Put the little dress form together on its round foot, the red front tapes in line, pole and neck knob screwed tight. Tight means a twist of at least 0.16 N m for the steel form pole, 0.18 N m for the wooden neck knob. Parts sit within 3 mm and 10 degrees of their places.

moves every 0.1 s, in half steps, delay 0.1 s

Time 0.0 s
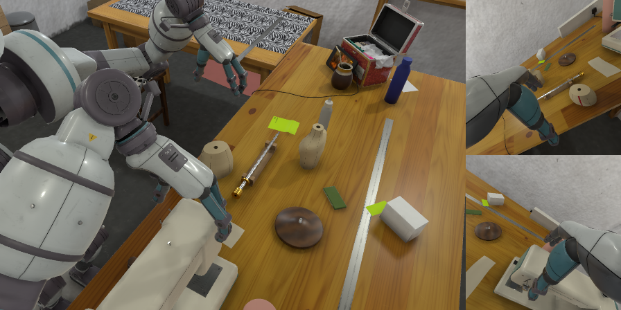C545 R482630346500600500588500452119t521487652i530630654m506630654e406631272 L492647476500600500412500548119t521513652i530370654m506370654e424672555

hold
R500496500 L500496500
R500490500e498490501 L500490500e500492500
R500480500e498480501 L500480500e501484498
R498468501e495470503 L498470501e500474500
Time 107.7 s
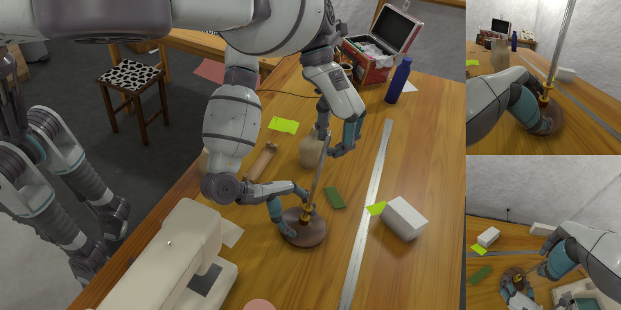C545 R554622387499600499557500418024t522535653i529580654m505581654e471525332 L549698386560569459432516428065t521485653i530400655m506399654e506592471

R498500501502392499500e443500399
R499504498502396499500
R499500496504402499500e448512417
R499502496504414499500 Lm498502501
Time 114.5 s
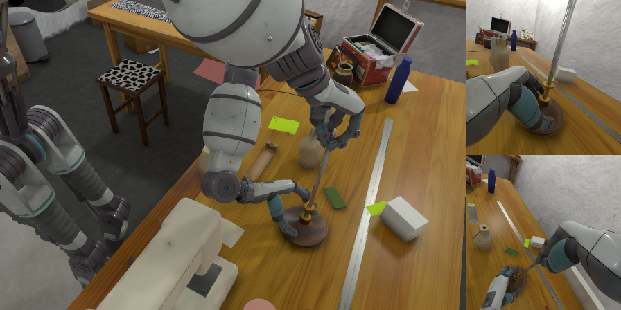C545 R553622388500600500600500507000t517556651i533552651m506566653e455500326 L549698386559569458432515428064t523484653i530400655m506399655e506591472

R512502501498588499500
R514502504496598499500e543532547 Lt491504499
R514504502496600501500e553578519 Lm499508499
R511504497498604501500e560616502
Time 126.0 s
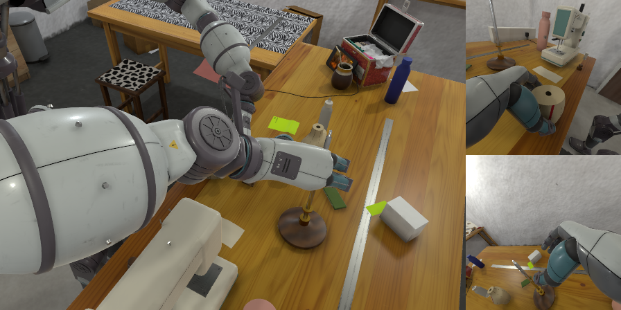C545 R537608359537564567588500452064t521516653i530600654m506600654e407543266 L492695443441577475461500592079t522493654i530396654m506392654e457611567

Lt500497499i500499500
Lt500499500i500503500m500501500
Lt500492500i500508500m500504500
Lt501484500i500513499m500506499
Lt501482499i500513499m500506499
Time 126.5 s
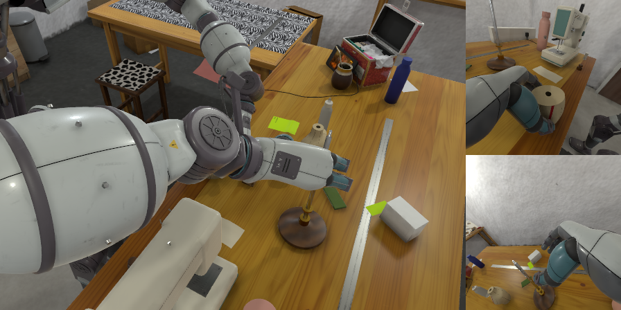C545 R537608359537564567588500452064t521516653i530600654m506600654e407543266 L492695443441577475461500592073t521490653i530398655m506395654e457611567

Lt501480499i500515499m500506500
L500496500m500506500
L500486500
L500472500
L500454500
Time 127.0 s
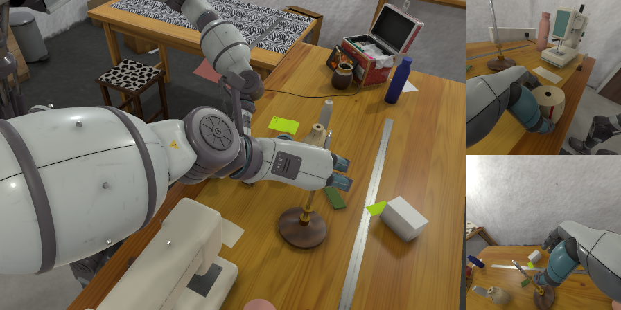C545 R537608359537564567588500452064t521516653i530600654m506600654e407543266 L492692443441577475461500592073t521490653i530399655m506395655e457610567

L500444500
L500448500
L500462500
L500480500
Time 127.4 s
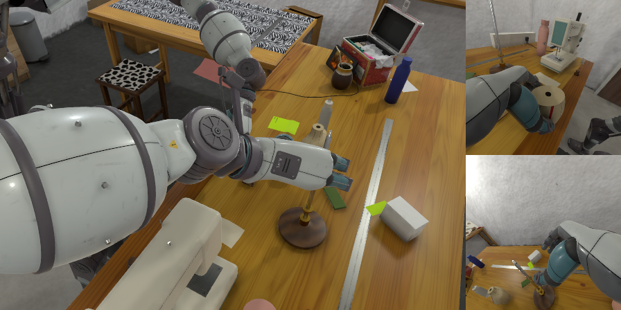C545 R537608359537564567588500452064t521516653i530600654m506600654e407543266 L492682443441577475461500592073t521490653i530399655m506395655e457605570

hold
Lt503480499
hold
L500496500
L505484495500498500500
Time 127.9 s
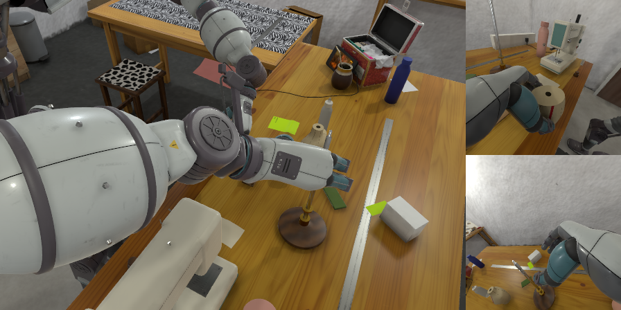C545 R537608359537564567588500452064t521516653i530600654m506600654e407543266 L492681443441577475461500592073t522490653i530399655m506396655e457605570

L514466487500492500500e510482503
L527442476500484500500
L536420468500478500500
L541408464500476500500
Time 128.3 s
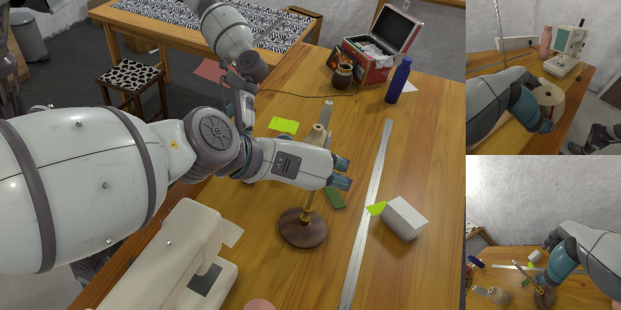C545 R537608359537564567588501452064t521516653i530600654m506600654e407543266 L496673439443577470454500589073t522490654i530399655m506396655e459600571

L542408462500474500500
L544410460500474500500
L546412461500474500500e522466494
L547410459500472500500e525464492
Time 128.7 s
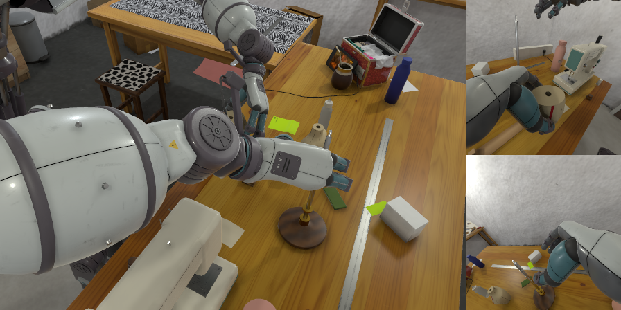C545 R537608359537564567588500452064t521516653i530600654m506600654e407543266 L505653430449577461439499579073t522490654i530399655m506396655e463594570

L547410457500470500500e528468489
L548412455500470500500e529474483
L550412454499470498500e532476480
L552412454499470498500
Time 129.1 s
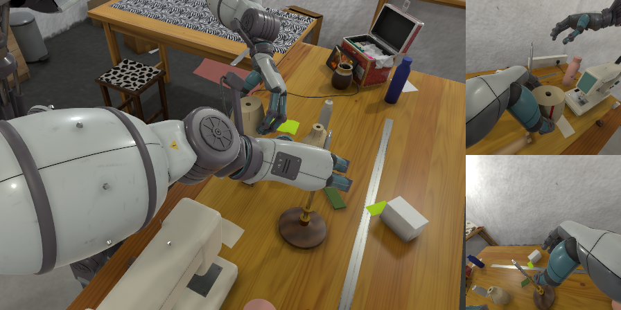C545 R537608359537564567588500452064t521516653i530600654m506600654e407543266 L516635421458577451423499564073t522490654i530399655m506396655e469588567

L550424454500468500500
L555422451500466500500
L556422447501466498500
L559424444501464498500
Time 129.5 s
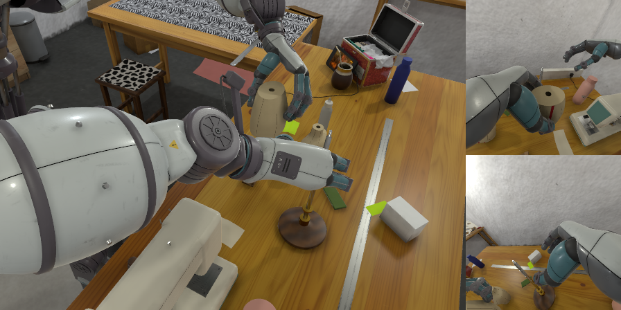C545 R537608359537564567588500452064t521516653i530600654m506600654e407543266 L528618410470577443411499545073t522490654i530399655m506396655e478585559

L560428442501462498500
L561432442501462498500e557488429
L561438442501462498500e557486422
L560448442501464498500e554488417
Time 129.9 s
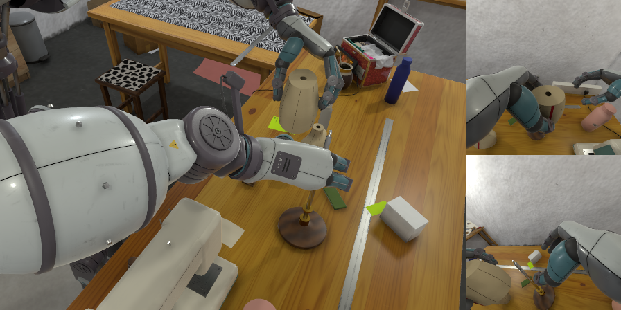C545 R537608359537564567588500452064t521516653i530600654m506600654e407543266 L540605400485577438403499523073t522490654i530399655m506396655e487584548

L557460445500466500500e550492416
L543484458500474500500e534500435
L526510474501482498500e519508460
L511522491
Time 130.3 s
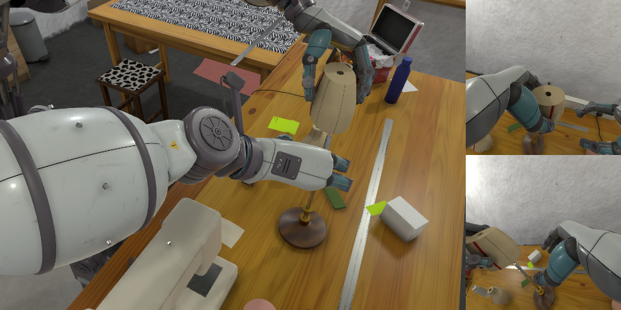C545 R537608358537564567588501452064t521516653i530600654m506600654e407543266 L553597388500577436400499499073t522490654i530399655m506396655e497582531

L502522499
L499510502500500500500
hold
L498502499
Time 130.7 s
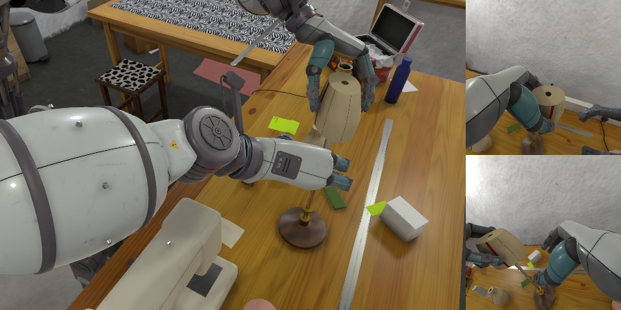C545 R537608359537564567588500452064t521516653i530600654m506600654e407543266 L553600387502577436400500497073t522490654i530399655m506396655e497584531

hold
hold
hold
L501500502
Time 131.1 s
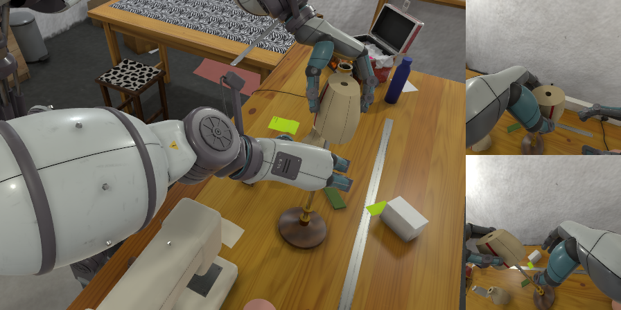C545 R537608359537564567588500452064t521516653i530600654m506600654e407543266 L553600387502577436400500497073t522490654i530399655m506396655e497584531

L501504502
L501508502
L502510501501500498500
L502512501
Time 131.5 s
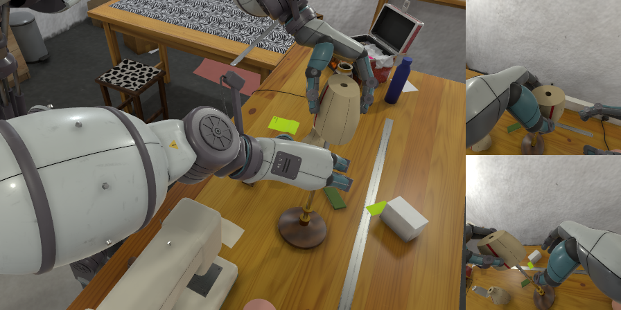C545 R537608359537564567588500452064t521516653i530600654m506600654e407543266 L554602387502577436400500497073t522490654i530399655m506396655e497585531

L502516501
L501526502
L499536502
L500550500
